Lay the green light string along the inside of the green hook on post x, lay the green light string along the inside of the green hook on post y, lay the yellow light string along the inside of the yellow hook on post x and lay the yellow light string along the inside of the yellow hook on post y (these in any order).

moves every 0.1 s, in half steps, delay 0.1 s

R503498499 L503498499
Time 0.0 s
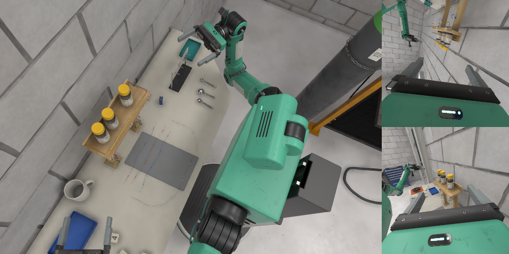C566 R516685401420507440439493579110e584770440 L445700263501509600400510500110e501764181

B497498500
B488493500
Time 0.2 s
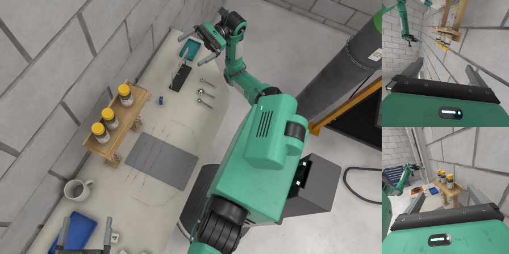C566 R516685401420507440439493579110e585770440 L445700263501509600400510500110e501764181

B477487500
B466481500
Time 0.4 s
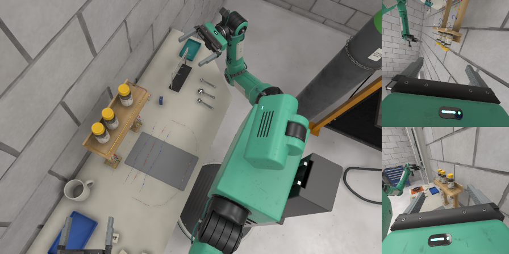C566 R520685401421508440439493579110e590770440 L449701263501509600401510500110e506764181

B457476500
B450471500
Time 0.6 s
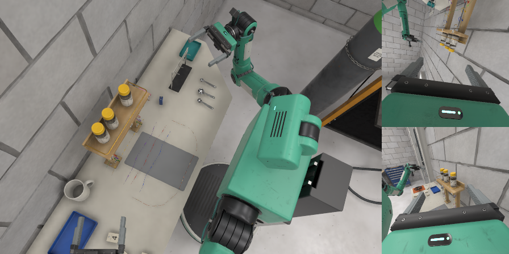C566 R532685401420507440439493579110e601770440 L461700263501509600400510500110e517764181

R503500502 B446469500
B445469500
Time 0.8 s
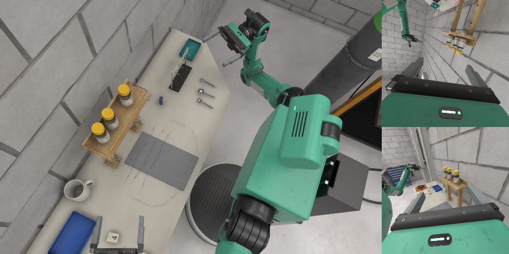C566 R546685402420507440439493579110e614770441 L474700264501509600400510500110e530764182

B447470500
B451472500
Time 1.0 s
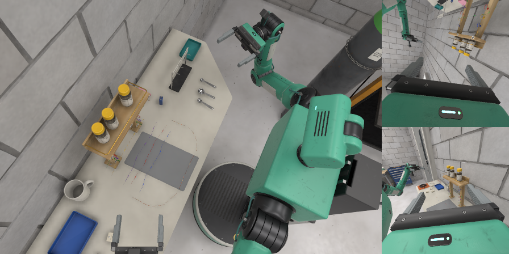C566 R559685403420507440439493579110e627770441 L488700264501509600400509500110e543764182

B457476500
B466481500
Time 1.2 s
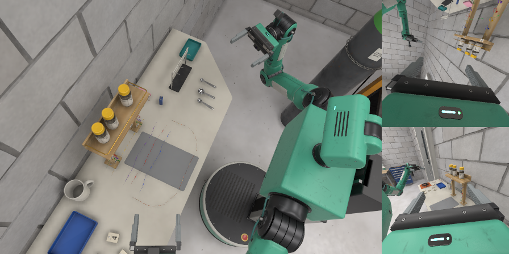C566 R568685403420507440439493579110e633770442 L496700264501509600400509500110e549764182

B477486500
B488493500
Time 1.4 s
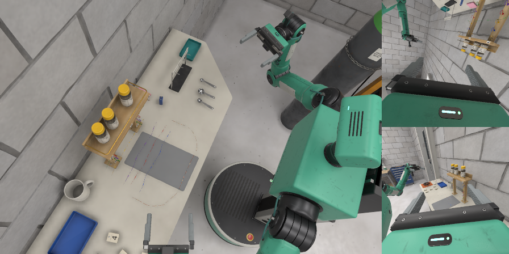C566 R577685403420507440439493579110e644770442 L505700265501509600400509500110e560764183

hold
hold
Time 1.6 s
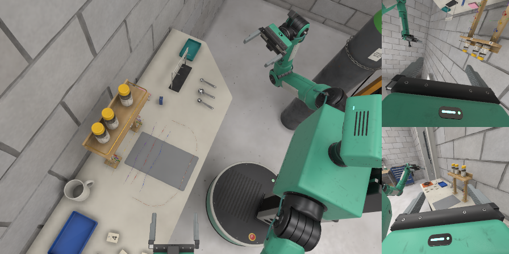C566 R578685404420507440439493579110e645770442 L506700265501510600400510500110e561764183

hold
hold
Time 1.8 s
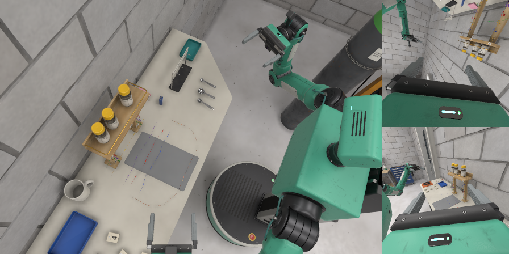C566 R576686403420508440439493579110e645770442 L505701265501509600400510500110e561764183

hold
hold
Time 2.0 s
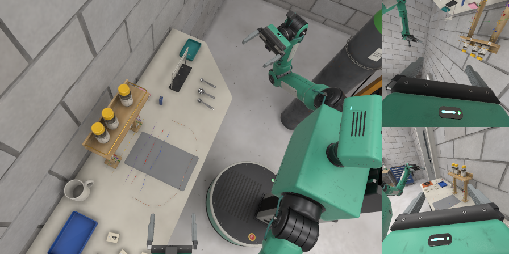C566 R577685403420507440439493579110e645770442 L506700265501509600400510500110e561764183

hold
R503498499500500500495 L500504504498500503500
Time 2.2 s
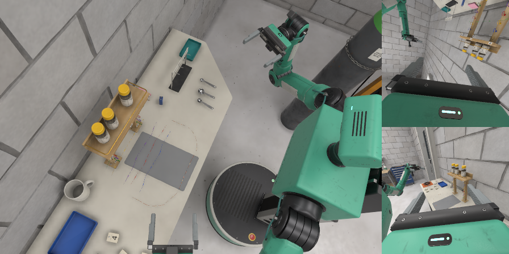C566 R577685403420507440439493579110e645770442 L506700265501509600400510500110e561764183

R503498499500500500489 L498508512498498508494
L494516524494496515500
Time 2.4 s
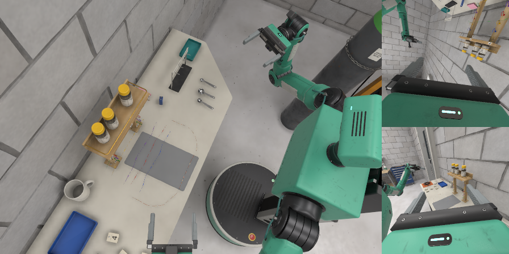C566 R577685403420507440439493579099e645770442 L505701266500510599400507499104e561764183

R503500502500500500495 L486524533492494523494
L480532544489492528500
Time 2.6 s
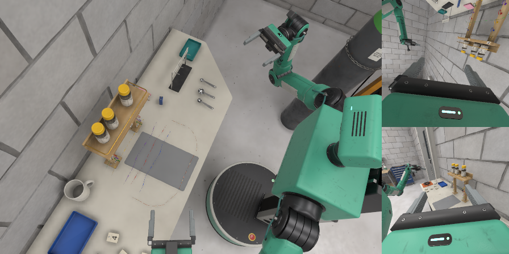C566 R577685403420507440439493579094e645770442 L504703268498513599400502498098e561764183

R503498499500500500495 L477536549489490533493
R503498499 L478538552488490534500
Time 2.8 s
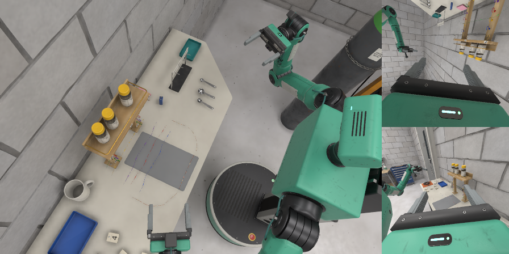C566 R577685403420508440439493579089e645770442 L501708275492517598401487494091e560764184

R503498499500500500494 L479538550488490534494
L479538550486490533500
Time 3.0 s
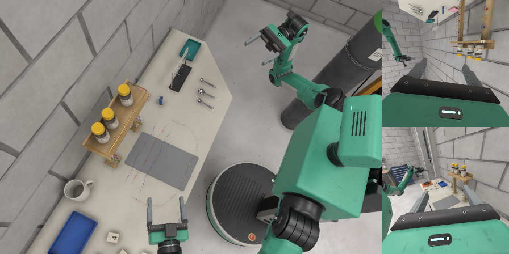C566 R577685403420508440439493579083e645770442 L498713280486520597404474492085e559764185

R503498499499500502495 L476538551486490533494
L476538551488490534500
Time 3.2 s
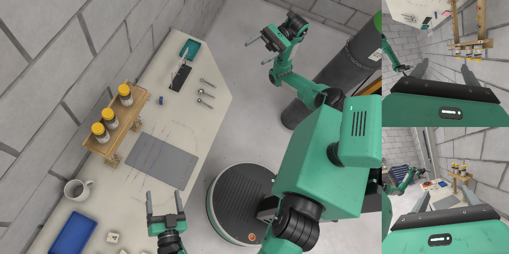C566 R577685403420507440439493579078e645770442 L495717286480524595408462490079e557764186

R503500499500500500494 L477538549488488534494
L477536549488488534500
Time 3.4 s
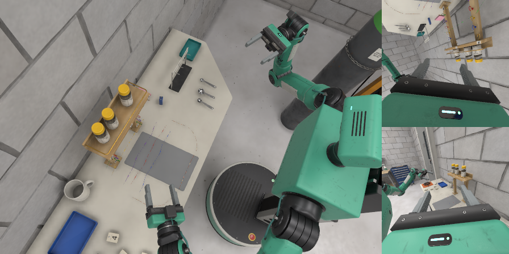C566 R577685403420507440440493579072e645770442 L492721291474525593414450489073e556764186

R504498500500500500495 L479536550488490534493
L476536551488490534500
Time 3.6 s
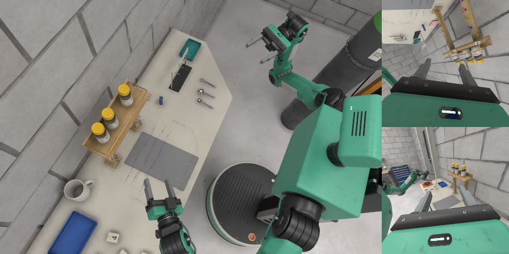C566 R577685403420507440440493579067e645770442 L489725297467526591421439489066e555765188

R503500499500500500495 L476536551486490533494
L477536549486490533500
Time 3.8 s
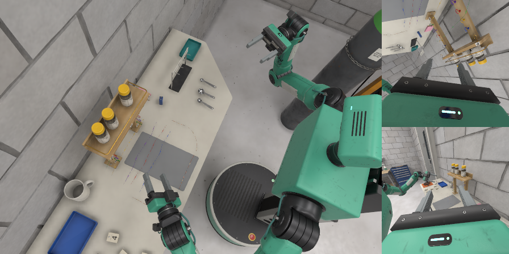C566 R577685403420507440440493579062e645770442 L486730302461526588430429490060e553766190

R503498499502500501494 L477536549488490534494
L476534551488490534500
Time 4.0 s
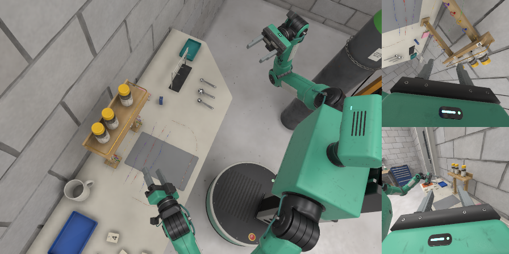C566 R577685403420507440440493579056e645770442 L484733306456526586437423491054e552767192

R503498499500500500495 L476532551488490534493
L477534549488490534500
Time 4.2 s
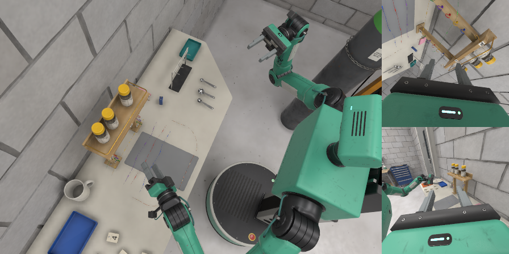C566 R577685403420507440440492579051e645770442 L482736312450524583448415493047e550770197

R503500499500500500495 L477534549488490534494
L477532549488490534500
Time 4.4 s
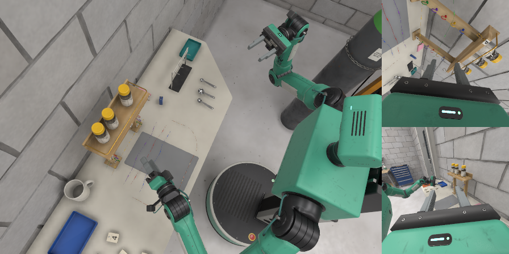C566 R577685403420508440440493579046e645770442 L478742319443520580463407496041e550777206

R503498499500500500494 L477532549487490532496
L480530544489490528500
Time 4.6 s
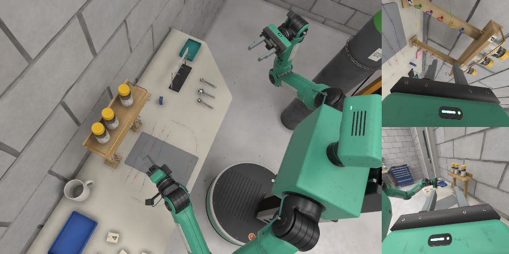C566 R577685403420508440440493579040e646770442 L475745324438517577474403500037e550782213

R501498498500500500495 L484524537491492525500
L489516524494494519500e513526539
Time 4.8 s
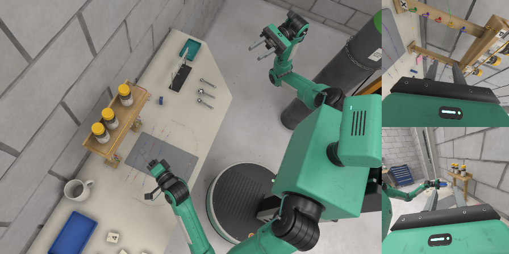C566 R577685403420508440440493579035e646770442 L474748328435514575481402502037e551784216

L495510513496496511500e512522532
L500504504e508512518
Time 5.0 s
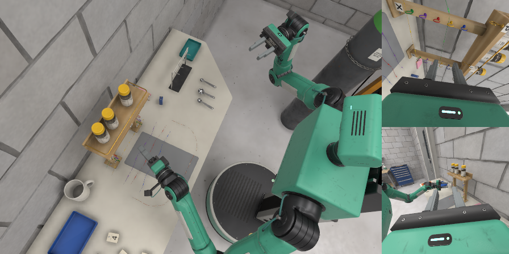C566 R577685403420508440440493579035e645769442 L472749330433512573488401505037e552787220

L500500500499500502497e502504508
L499498497499500502497
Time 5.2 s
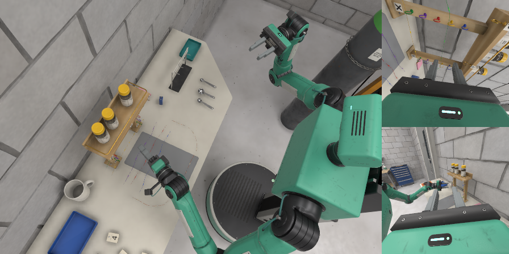C566 R577685403420508440440493579035e646769442 L472750331432512573489401505034e553788223

hold
hold
hold
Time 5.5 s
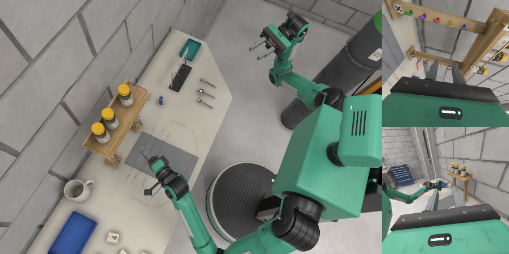C566 R577685403420508440440493579035e646770442 L472750331432512573489401506034e553788223

hold
R504498497
R505496496 L504496497
hold
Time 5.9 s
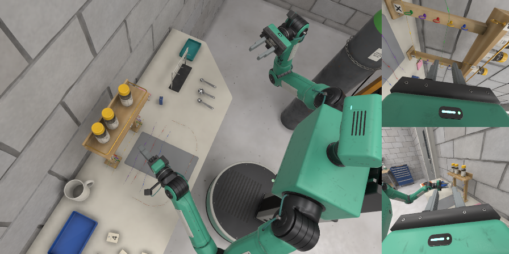C566 R577685403420508440440493579035e646770442 L472750331432512573489401506034e553788223

L502498497
hold
hold
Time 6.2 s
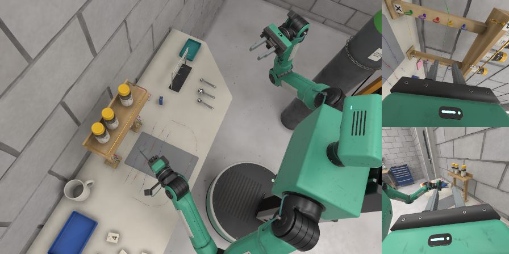C566 R577685403420508440440493579035e646769442 L472750330432512573489401506034e553788222

L493500505
L482504513502500501497
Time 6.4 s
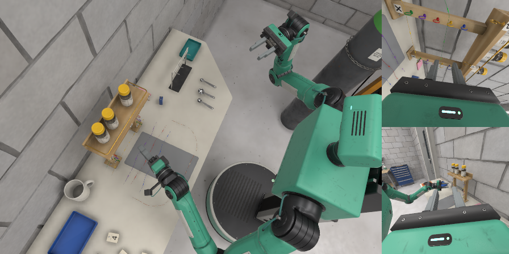C566 R578685403420508440440493579035e646769442 L472750331432512573489401506034e553788223

L464512528
L448516540501502498497
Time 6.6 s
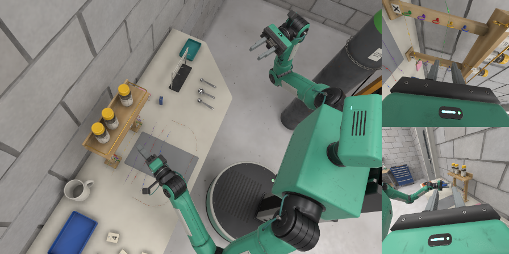C566 R578685403420508440440493579035e646769442 L468751333432511573489401505031e551788226

L441518545
L444516542500502500497
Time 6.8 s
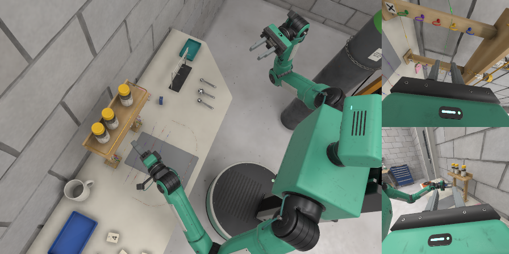C566 R577685403420508440440493579035e646769442 L461753338433511573488401505029e547787230

L456512537
R504498497 L466506532500500500497
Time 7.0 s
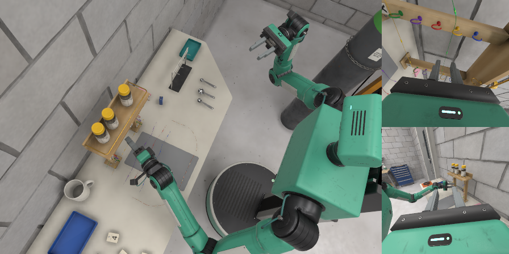C566 R577685403420508440440493579035e646769442 L456755343433511574489401505026e543785234

L477502524
L485500519500500500497
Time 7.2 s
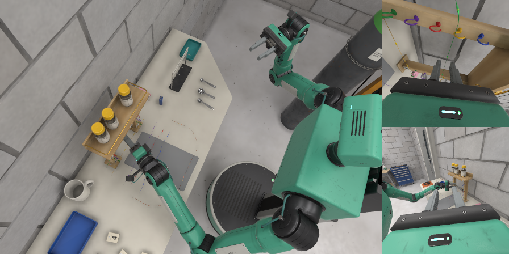C566 R577685403420508440440493579035e646769442 L453756346433511574489401505023e542785237

L492500510
L497498501500500500497
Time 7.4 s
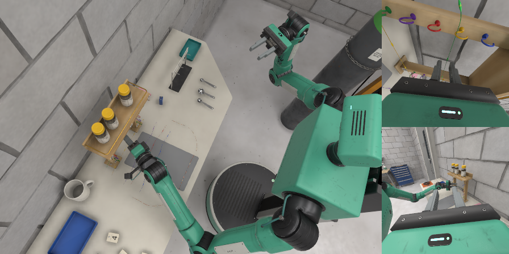C566 R578685403420508440440493579035e646769442 L452756347433511574489401505020e541784239

hold
L502498497502500501497
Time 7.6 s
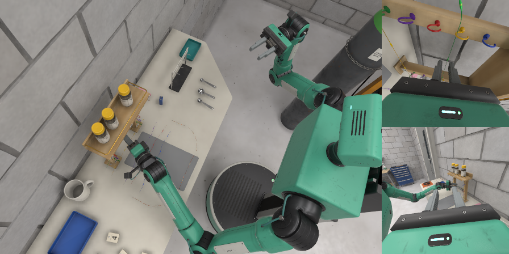C566 R578685403420508440440493579035e646769442 L452756347433511574488401505017e541784239

L501498498
L501498498500500500497
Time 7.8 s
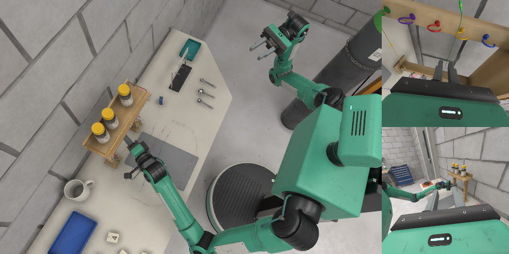C566 R578685403420508440440493579035e646769442 L452756347433511574489401504014e541784239

hold
L501498498500500500497
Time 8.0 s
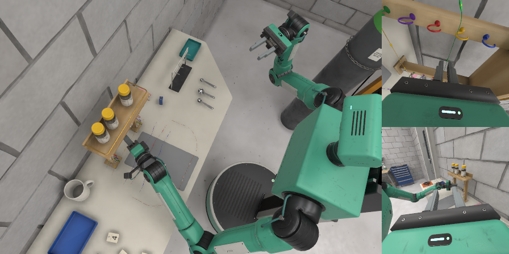C566 R578685403420508440440493579035e646769442 L452756347433511574489401505011e541784239

hold
L503498499500500500497
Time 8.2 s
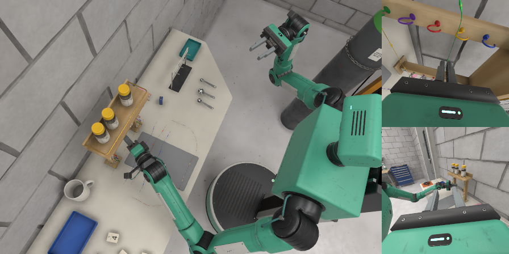C566 R578685403420508440440493579035e646769442 L452756347433511574489401505005e541784239

hold
R501500498
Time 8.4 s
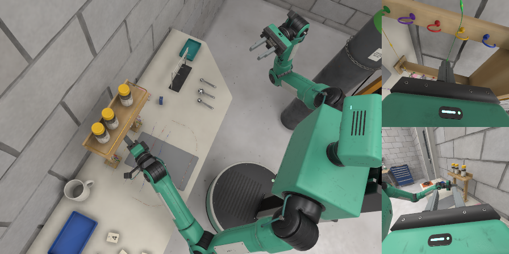C566 R578685403420508440440493579035e646769442 L452756347433511574489401505000e541784239

R494504494503500499500
R484512487507500499500 L499496497
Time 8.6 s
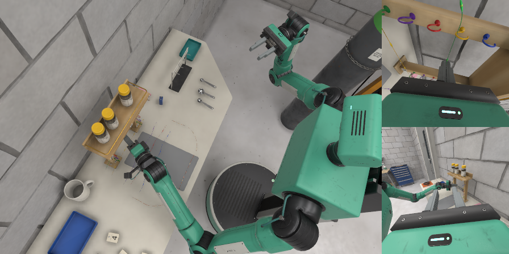C566 R577685403420508440440493579035e646769442 L452756347433511574489401505000e541784239

R469526478513502498500 L496490500
R453538469519504495500 L493482501
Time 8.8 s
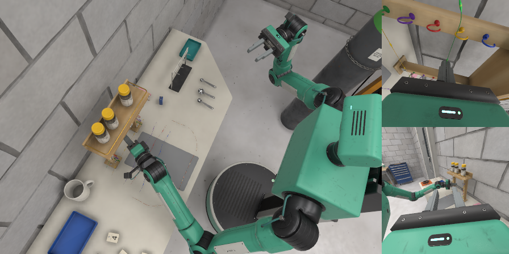C566 R575687402420510440440490579035e645769442 L452756347433511574489401505000e541784239

R437550460524506493500 L489476503
R429556456527506492500e471492502 L489472503
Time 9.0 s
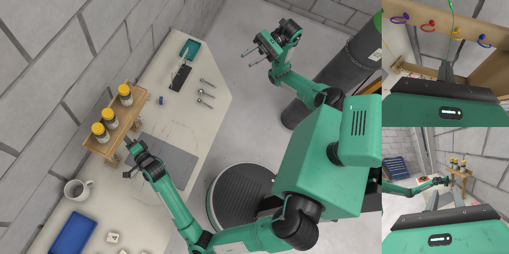C566 R567694397419518444441484579035e644768443 L450753348433511574489401505000e538783240

R427560455530506492500e462490499 L497468501
R425560454530508492500e456488496 L507470495
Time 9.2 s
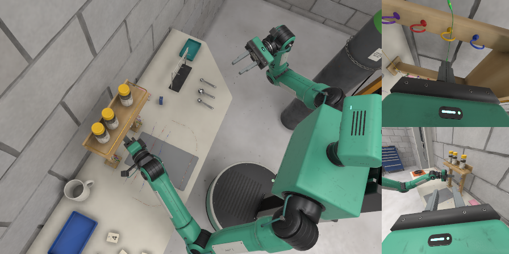C566 R559700392419527448442477578035e640767443 L449750348433511574488401505000e537782241

R427560455530508492500e451488493 L528480483
R427560455530506492500 L544492470
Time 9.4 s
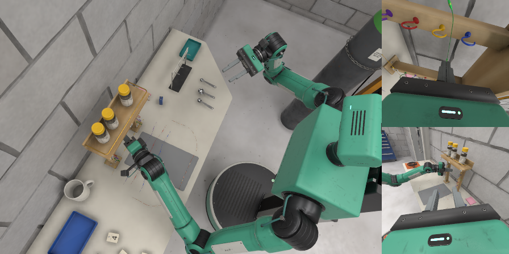C566 R551707387419534453443471577035e635766442 L451748347433511574489401505000e537782239

R426560456530506492500 L545500447497500494500
R425560454530506492500 L536500424493500487500
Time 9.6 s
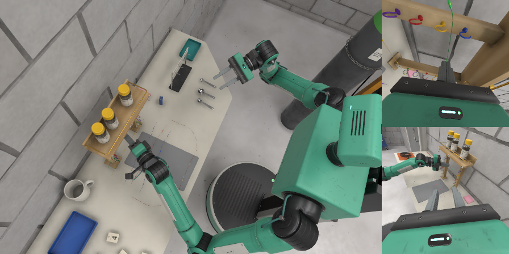C566 R543714383419542459444464574035e629765441 L456748342434513574487401506000e540783234

R424560455530506492500 L526502404490500481500
R426558456530508492500 L523504394489502478500
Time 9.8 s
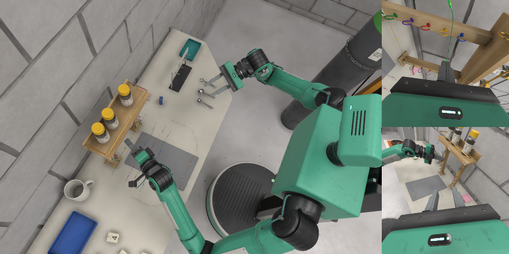C566 R534721378420548465444458571035e622764438 L459748332435520573480402509000e541780224

R426558456530508492500 L514504389489502475500
R426558456530506492500e430492461 L502502386488500473500
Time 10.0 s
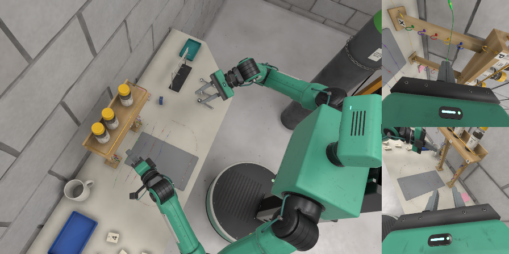C566 R526727373420554473444452568035e615762435 L461748320437528572472405513000e542774212

R427558459530506492500e432492457 L487502387484500471500
R427558459530506492500e435488457 L476502391484500468500
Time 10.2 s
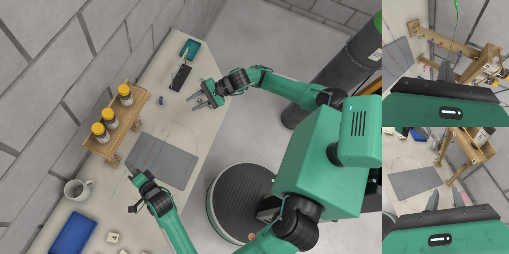C566 R518734369422559481444446563035e607762431 L460749308441539570462409518000e541766201

R427556459530506492500e436484455 L470502394484500468500
R428556460530508492500 L467500395484500468500
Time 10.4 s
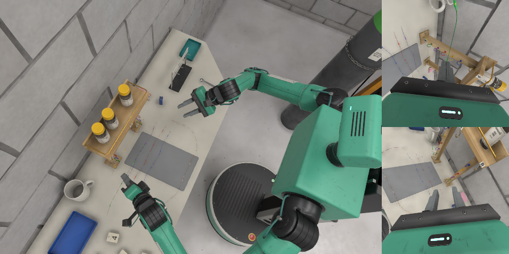C566 R510740364423563489443441558035e601760426 L457749297446550568451416523000e541757193

R428556460529508493500 L467498395484502468500e490438465
R429554458529506493500e437464458 L469496396483502470500e488448477
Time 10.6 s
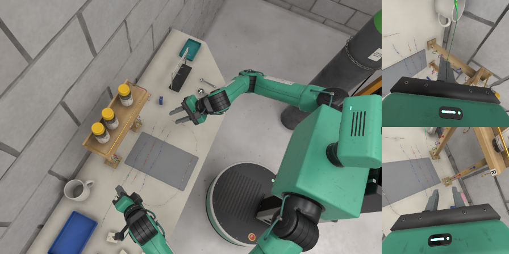C566 R504745361425566496443438554035e597759423 L454749288451557566444422526000e541753190

R428554457530506492500e431434471 L472496406485500473500
R427552459530506492500e428410473 L476496420488500477500
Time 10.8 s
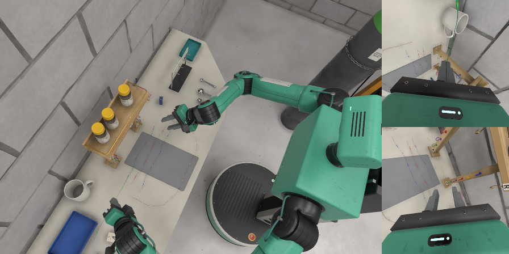C566 R494753355427568508442433546035e587752417 L450749275460568562434432531000e539745186

R427552462527506492500e427404462 L484498443490500481500
R429550463527506492500e431406448 L493498464492500489500
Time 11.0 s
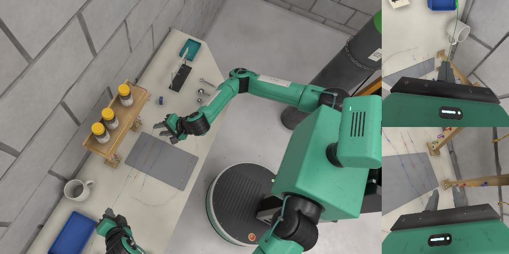C566 R486759350430569517441430540035e579742414 L447749268465572559429438534000e538742186

R437544465526506494500e438416435 L499498486
R449534469521504496500e447430431
